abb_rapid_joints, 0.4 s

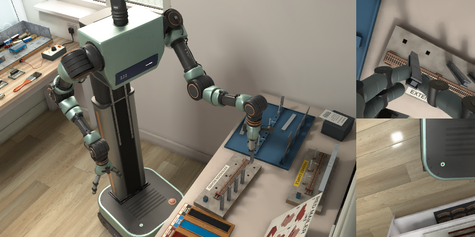R joints -49 1 107 0 -58 -90, 99 -241 670, 0 0 -100, -1 100 0, 126, tips 0 -75 146, 12 74 147, -12 74 147. L joints 40 -5 69 -5 -109 127, 606 197 942, 0 1 -100, 57 -82 -1, 8, tips 0 9 145, 12 -12 144, -12 -19 147. Torso joints 782. Base. Camera 1321 -831 2139, -58 51 -64, 68 73 -4
T_ROB_R: MoveAbsJ [-48.9,0.6,106.6,0.3,-57.9,-90.2], vmax, fine, tool0;
T_ROB_R: g_MoveTo 126.1;
T_ROB_R: Set_thumb [0.0,-74.9,145.6];
T_ROB_R: Set_index [11.5,73.7,146.7];
T_ROB_R: Set_middle [-11.5,73.7,146.7];
T_ROB_L: MoveAbsJ [39.8,-5.4,68.8,-5.2,-108.8,126.7], vmax, fine, tool0;
T_ROB_L: g_MoveTo 8.1;
T_ROB_L: Set_thumb [0.0,9.4,144.7];
T_ROB_L: Set_index [11.5,-12.4,144.1];
T_ROB_L: Set_middle [-11.5,-19.2,146.7];
Set_torso [781.9];
Set_base [0.0,0.0,0.0];

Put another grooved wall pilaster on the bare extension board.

T_ROB_R: MoveAbsJ [-49.0,0.6,106.7,0.3,-57.8,-90.2], vmax, fine, tool0;
T_ROB_L: MoveAbsJ [41.0,-8.3,60.3,-7.0,-101.3,134.9], vmax, fine, tool0;
T_ROB_L: g_MoveTo 0.0;
T_ROB_L: Set_thumb [0.0,4.9,143.0];
T_ROB_L: Set_index [11.5,-6.1,141.5];
T_ROB_L: Set_middle [-11.5,-19.3,146.7];
Set_base [-0.1,0.1,0.0];
